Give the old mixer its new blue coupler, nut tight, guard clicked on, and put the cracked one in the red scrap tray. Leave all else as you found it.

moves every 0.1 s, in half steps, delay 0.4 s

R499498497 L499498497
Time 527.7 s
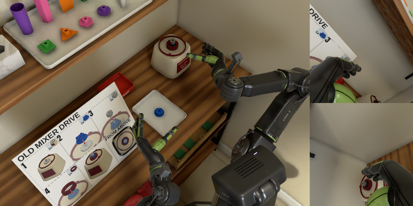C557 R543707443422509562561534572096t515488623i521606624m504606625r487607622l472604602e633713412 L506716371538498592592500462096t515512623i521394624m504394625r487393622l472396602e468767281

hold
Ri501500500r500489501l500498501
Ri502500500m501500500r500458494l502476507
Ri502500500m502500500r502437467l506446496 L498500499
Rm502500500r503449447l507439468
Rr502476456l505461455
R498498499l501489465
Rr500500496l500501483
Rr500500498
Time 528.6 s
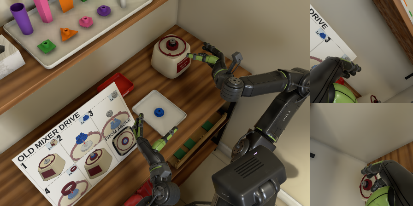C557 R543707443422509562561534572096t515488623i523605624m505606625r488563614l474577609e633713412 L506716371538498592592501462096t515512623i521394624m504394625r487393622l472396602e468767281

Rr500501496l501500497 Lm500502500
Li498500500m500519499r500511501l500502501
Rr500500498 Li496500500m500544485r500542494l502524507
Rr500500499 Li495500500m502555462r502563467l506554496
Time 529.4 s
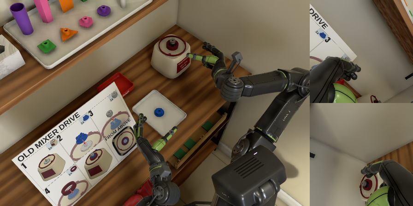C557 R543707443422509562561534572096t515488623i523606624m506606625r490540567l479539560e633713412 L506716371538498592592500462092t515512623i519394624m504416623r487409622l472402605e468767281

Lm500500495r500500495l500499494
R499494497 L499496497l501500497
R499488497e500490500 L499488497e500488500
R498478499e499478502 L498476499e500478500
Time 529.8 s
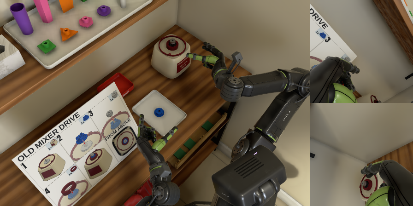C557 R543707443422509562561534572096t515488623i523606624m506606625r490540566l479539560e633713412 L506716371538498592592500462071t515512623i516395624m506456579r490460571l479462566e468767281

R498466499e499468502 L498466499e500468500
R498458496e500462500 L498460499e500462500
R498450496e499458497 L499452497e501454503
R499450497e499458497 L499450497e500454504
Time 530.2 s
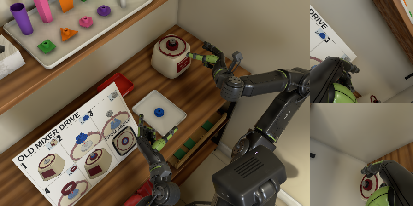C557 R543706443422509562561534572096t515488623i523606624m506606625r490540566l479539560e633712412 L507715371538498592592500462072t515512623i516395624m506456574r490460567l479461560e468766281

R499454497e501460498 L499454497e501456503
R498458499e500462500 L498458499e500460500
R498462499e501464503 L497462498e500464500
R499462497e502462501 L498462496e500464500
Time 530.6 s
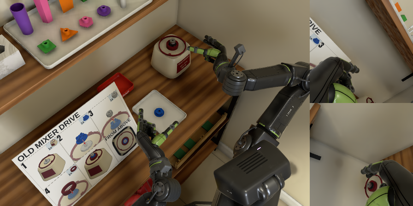C557 R543697443422509562561534572096t515488623i523606624m506606625r490540566l479539560e633704412 L506706371538498592592500462072t515512623i516395624m506456574r490460566l479461560e468758281

R499458497e500460500 L499458497e500460500
R499454497e500460500 L499456497e501458503
R499458497e500462500 L499460497e501460503
R499462497e502464501 L499462497e500462500
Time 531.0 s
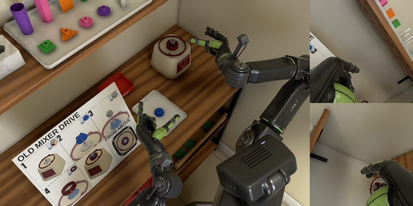C557 R543688443422509562561534572096t515488623i523606624m506606625r490540566l479539560e633695412 L506696371538498592592500462072t515512623i516395624m506456574r490460566l479461560e468748282

R499460497e502464501 L499460497e500462500
R499460497e501464503 L499462497e500462500
R499460497e501462503 L501462498e500462500
R499458497e502460501 L501458498e501458503
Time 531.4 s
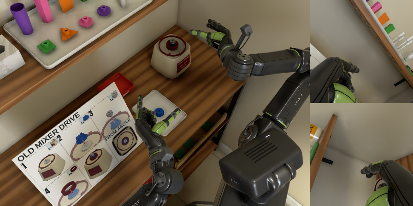C557 R543678443422509562561534572096t515488623i523606624m506606625r490540566l479539560e633686412 L506687371538498592592500462072t515512623i516395624m506456574r490460566l479461560e468740282

R499458497e502460501 L499458497e502460501
R499456497e500460500 L499456497e500460500
R499458497e500462500 L499458497e500460500
R499462497e502464501 L499460497e500462500
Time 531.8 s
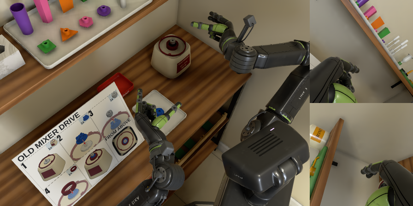C557 R543670443422509562561534572096t515488623i523606624m506606625r490540566l479539560e633677412 L506679371538498592592500462072t515512623i516395624m506456574r490460566l479461560e468731282

R502464497e501464503 L500464496e500464500
R502468497e501466505 L500470496e501470498
R499478497e500476504 L499480497e501478498
R499488497e501490503 L501488498
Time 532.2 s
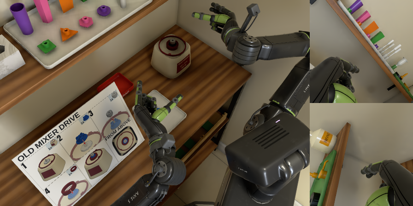C557 R543662443422509562561534572096t515488623i523606624m506606625r490540566l479539560e633668412 L506671371538498592592500462072t515512623i516395624m506456574r490460566l479461560e468722282

L502496497
hold
hold
hold
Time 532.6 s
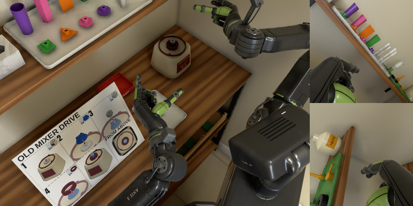C557 R543655443422509562561534572096t515488623i523606624m506606625r490540566l479539560e633661412 L506664371538498592592500462072t515512623i516395624m506456574r490460566l479461560e468715281

R499522509484500500500t500503501i500496501m500496500 L489504487487508513500t500497501i500503501
R499550525463500499500t500512501i500487501m500488500 L475514476474516528500t500488501i500511501
R498576538446500500500i500493501m500488500 L462522466464522544500i500511501
R497596545433500502500t500506500i501496500m500495500 L457530463458526554500t500487500i500513500
R491606542427500505500t500503500i501497500m500496500 L453532465457530563500t500489500i500513500
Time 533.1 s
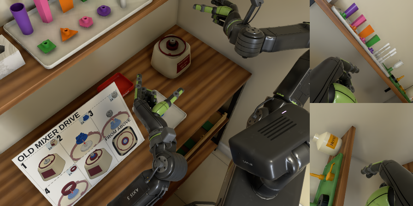C557 R543655443422509562561534572096t515488623i523606624m506606625r490540566l479539560e633661412 L506664371538498592592500462072t515512623i516395624m506456574r490460566l479461560e468715281

R489606533428500511500t500508501i500494500m500496500r500500499l500500499 L453534469462530568500t500487500i500513500
R485596521432500515500t500502500i500497500m500498500r500501500l500500499e487568534 L451536473470532573500t500493500i500506500l500500499
R481584512438500519500t500508500i500498500m500497500r500500499e494562522 L449538476474532578500t501478498i501519498m500500498r500499498l500500498
R475574503441504525500t500497500i500501500m500501500r500500501l500500501e496550514 L444538476482534580500t500497500i500503500m501500500r500499500l500500499
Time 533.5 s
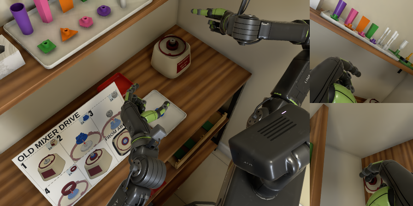C557 R542672450422531554561559554082t515499624i523596626m506595625r490540566l479539560e632670420 L499670364547534582583515446053t515500624i516407625m506456574r490460566l479461560e464707263

R465570500440508529500t500497500e508530502 L442540479487536581500t500497500i500505500m500500501
R456564499438514537500 L440546483489536580500t499506501i499493501m500500501r500500501l500500501
R448558501434520544500 L440550483488538582500
R441544504435526550500r500500499 L440554483487538581500t500502500
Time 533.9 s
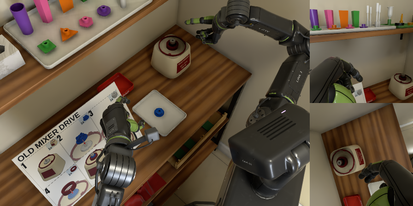C557 R538695456417546533553583515073t515504625i524591626m506592625r490540566l479539559e629686428 L487680358534574558553536423031t515485624i516422625m506456574r490460566l479461559e465701254

R439532508437534551500 L439558482485538580500
R440518511439540552500 L438564479480536579500
R442506514440544550500 L441568478477530577500
R448496517438546549500 L451560477478524564500
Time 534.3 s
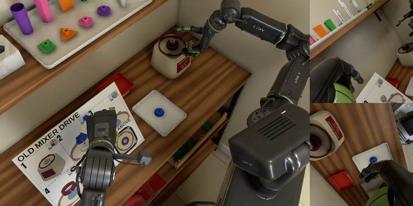C557 R528709455409535521527591467077t515501625i524592626m506593625r490540567l478539560e631691428 L473691354497589545502545411029t515484625i515423625m506456574r490460566l479461559e465704251

R454492519443542545500 L465544481483518548500
R472494511465526528500 L481522489491508527500
R493496500489510510500 L496506495497502510500
hold
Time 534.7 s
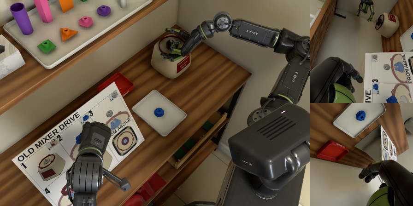C557 R514714459409513538479565427077t515501625i524592626m506593625r490540566l478539560e631693428 L458706350456582538458518411031t515485624i515422625m506456574r490460566l479461560e466708247

hold
R500496496
hold
hold
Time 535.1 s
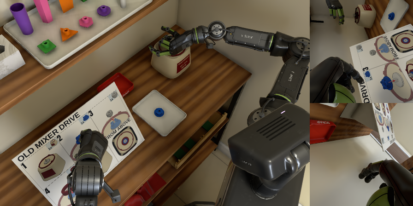C557 R508713463416508554452536420077t515501625i524592626m506593625r490540566l478539560e629695430 L452712347442573535448500414031t515485624i515422625m506456574r490460566l479461560e466709245

L500496496
hold
hold
hold
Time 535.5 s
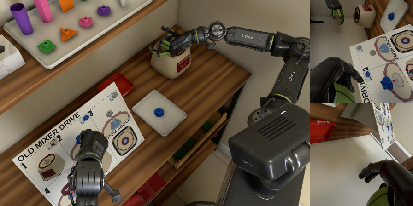C557 R508713462416508554452536420077t515501625i524592626m506593625r490540566l478539560e629695430 L452712347442573535448500414031t515485624i515422625m506456574r490460566l479461560e466709245

R483492509471518517500 L502498497
R465488523443538536500
R463492531432544539500
R466498533431546538500
R469506533428546534500
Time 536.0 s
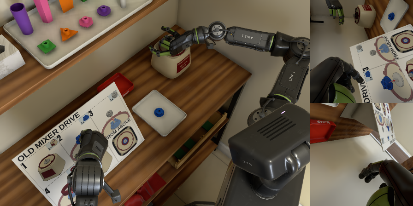C557 R508713462416508554452536420077t515501625i524592626m506593625r490540566l478539560e629695430 L452712347442573535448500414031t515485624i515422625m506456574r490460566l479461560e466709245

R470510531426546530500
R470522531425546525500
R470536526426546519500
R470544519424548510500
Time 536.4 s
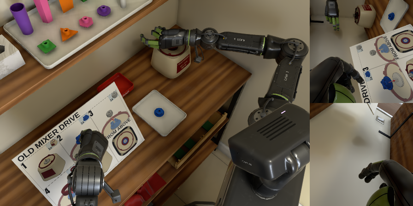C557 R501713470434519572425484436077t515501625i524592626m506593625r490540566l478539560e624700433 L452712347442573535448500414031t515485624i515422625m506456574r490460566l479461560e466709245

R469550512422548505500e423518519
R471550499425548497500e418508516
R472544485425550490500
R475532468425548485500
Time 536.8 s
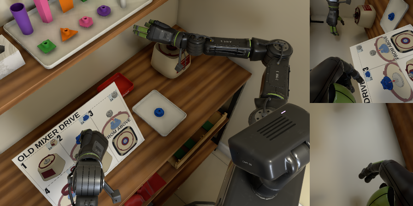C557 R494720477454551572417446486077t515501625i524592626m506593625r490540566l478539560e613705437 L452712347442573535448500414031t515485624i515422625m506456574r490460566l479461560e466709245

R477514456429546483500
R484500453440538483500
R488490458455526485500
R494490475475514492500
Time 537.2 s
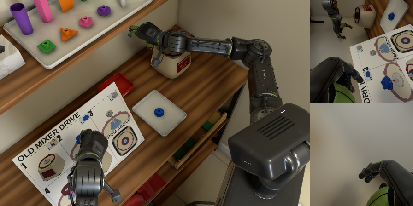C557 R489733477479587544422458547077t515501625i524592626m506593625r490540566l478539560e595708440 L452712347442573535448500414031t515485624i515422625m506456574r490460566l479461560e466709245

R501494491
hold
hold
R501498498501500498500
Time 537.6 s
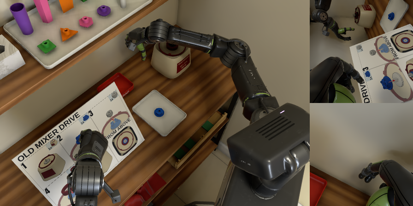C557 R485735466498600503438497578077t515501625i524592626m506593625r490540566l478539560e576707440 L452712347442573535448500414031t515485624i515422625m506456574r490460566l479461560e466709245

hold
B501498495
B504493481
B507487463
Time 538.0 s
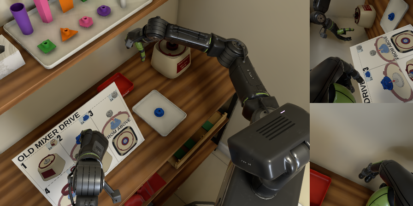C557 R485735465499600500439500580077t515501625i524592626m506593625r490540566l478539560e575707439 L452711347442573535448500414031t515485624i515422625m506456574r490460566l479461560e466709245

B509482450
B510479444
B510480446
B508485457
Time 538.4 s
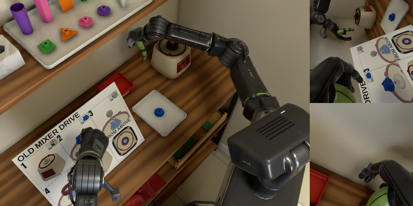C557 R489734468500600500441500581077t515501625i524592626m506593625r490540566l478539560e578707441 L453711350443573537446500416031t515485624i515422625m506456574r490460566l479461560e465709249

B504491475
hold
hold
hold
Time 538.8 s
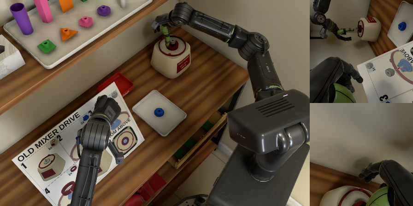C557 R516735491500600500455501589077t515501625i524592626m506593625r490540566l478539560e599707448 L462712381449573545433500425031t515485624i515422625m506456574r490460566l479461560e457709277

hold
hold
hold
hold
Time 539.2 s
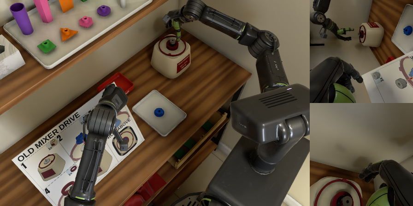C557 R524734494500600500459500591077t515501625i524592626m506593625r490540566l478539560e605706449 L465711387451573548430500428031t515485624i515422625m506456574r490460566l479461560e456709284

hold
hold
hold
R501510496
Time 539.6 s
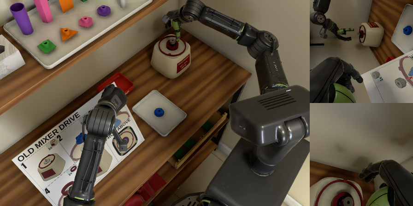C557 R524735495500600500459500591077t515501625i524592626m506593625r490540566l478539560e605707449 L465712388451573547430500428031t515485624i515422626m506456574r490460566l479461560e456709285

R503522497
R504534495
R504540495
R502542494
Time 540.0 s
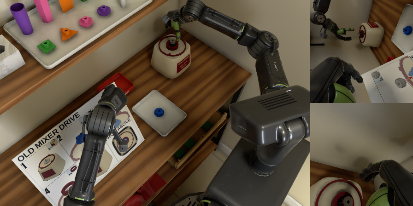C557 R524735495500600500459500591077t515501625i524592626m506593625r490540566l478539560e605707449 L465711387451573548430500428031t515485624i515422625m506456574r490460566l479461560e456709285

R501540496
R501532496
R501524498
R499516497
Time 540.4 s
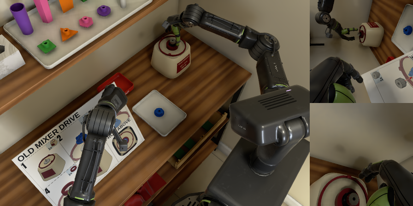C557 R525742494500600500459500591077t515501625i524592626m506593625r490540566l478539560e607709449 L465712388451573548430500428031t515485624i515422626m506456574r490460566l479461560e456709285

R499508496
R499502496
hold
hold
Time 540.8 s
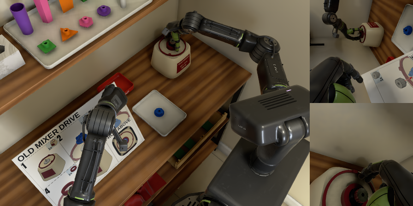C557 R525750494500600500459500591077t515501625i524592626m506593625r490540566l478539560e608712449 L465712388451573548430500428031t515485624i515422626m506456574r490460566l479461560e456709285

hold
hold
R501496496
R502494494
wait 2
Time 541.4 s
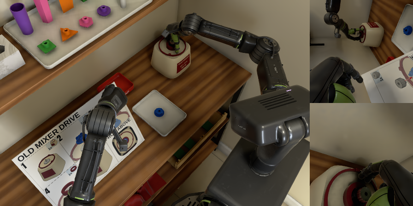C557 R525752494500600500459500591077t515501625i524592626m506593625r490540566l478539560e608713449 L465712387451573548430500428031t515485624i515422626m506456574r490460566l479461560e456709285

hold
Rt500509500i500490500m500489500
Rt500511500i500489500m500488500
Rt500510500i500489500m500488500
Rt500509500i500489500m500488500
Rt500509500i500488500m500488500
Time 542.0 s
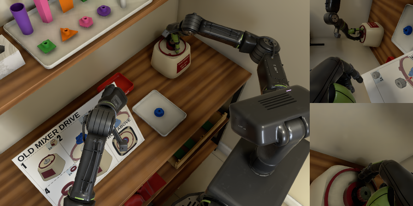C557 R525752494500600500459500591077t515501625i524592626m506593625r490540566l478539560e609713449 L465712387451573548430500428031t515485624i515422626m506456574r490460566l479461560e456709285

Rt500509500i500501500m500501500
Rt501514498i499493499m500493498r500500499l501500499
Rt502533492i498484496m500484494r500500497l501500497
Rt504546483i497473493m499474490
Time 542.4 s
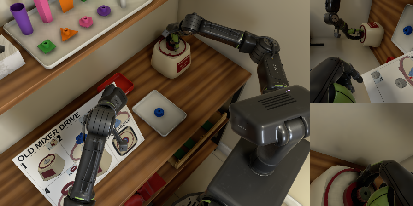C557 R525751494500600500459500591051t515513625i524579626m506579626r490540566l478539560e609713449 L465712388451573548430500428031t515485624i515422626m506456574r490460566l479461560e456709285

Rr500500497l501500497
Rt504547481i497471492m500472490r500500497l501500497
hold
Rr500500497l500500498
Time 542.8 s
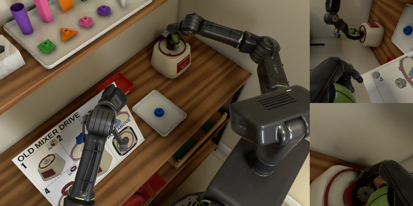C557 R525752494500600500459500591048t516516625i524579626m506579626r490540564l479539558e609713449 L465712387451573548430500428031t515485624i515422625m506456574r490460566l479461560e456709285

Rr500501497l500500498
R501494496502500501500
R501492496t503547482r500501498l500501498
R501488496
R501482496
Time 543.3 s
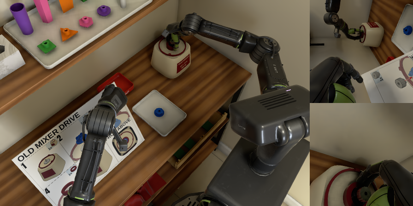C557 R525752494500600500459500591047t516516624i524578625m507578625r490540560l479539555e609713449 L465712388451573548430500428031t515485624i515422626m506456574r490460566l479461560e456709285

R501480496i498473493m498473491r500501499l500501499
R501482498
R500482500
R501484498r499501499l500501499
